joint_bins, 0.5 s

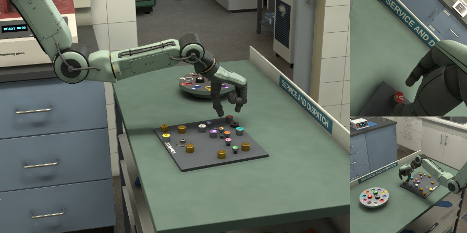R joints 13 18 83 14 -63 -21, 705 -83 935, 5 0 -100, 99 11 5, 22, tips 20 27 149, 20 85 150, 8 52 89, -13 48 80. Torso joints 788. Base. Camera 75 -1654 1640, 25 88 -39, 96 -29 -3

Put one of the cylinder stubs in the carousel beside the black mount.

128 128 119 129 137 126 29 128 135 127 129 123 127 128 128 126 128 128 127 128 128 128 128
